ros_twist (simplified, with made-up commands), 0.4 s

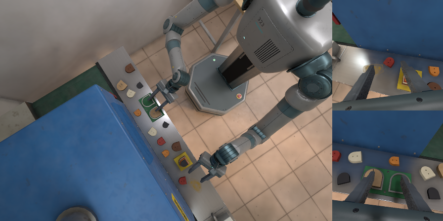R 618 -74 80, 69 4 -72, 5 -100 -1, 67. L 632 380 162, 64 24 -73, 35 -94 0, 68. Base. Camera 640 80 1143, -6 -8 -100, -84 54 1

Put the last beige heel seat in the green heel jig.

right_twist: {linear: {x: 0.047, y: -0.221, z: 0.040}, angular: {x: 0.00, y: 0.00, z: 0.25}}
right_gripper: {position: 0.067}
left_twist: {linear: {x: 0.000, y: -0.002, z: 0.001}, angular: {x: 0.00, y: 0.00, z: 0.00}}
left_gripper: {position: 0.068}
cmd_vel: {linear: {x: 0.000, y: 0.000}, angular: {z: 0.000}}
